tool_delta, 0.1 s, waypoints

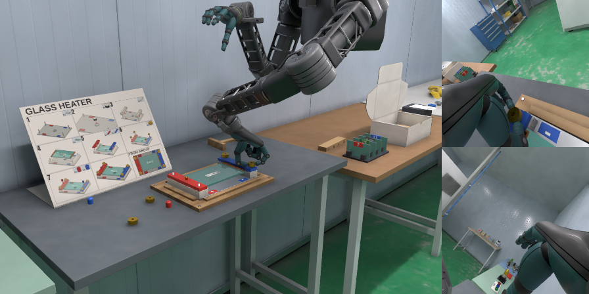R -9 97 1417, -32 70 -64, -30 -71 -63, 96, tips 15 -12 123, 21 106 124, 4 106 125, -13 107 122. L 95 500 1312, 1 100 -1, -99 1 -16, 15, tips 19 -26 107, 18 -67 108, 6 -45 63, -10 -43 56. Base. Camera 546, 0 31 95, 100 0 0

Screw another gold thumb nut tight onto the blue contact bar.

R500501500500499500500 L500502500501500414501t500501499i500499500m500501508r500503507 B500500500
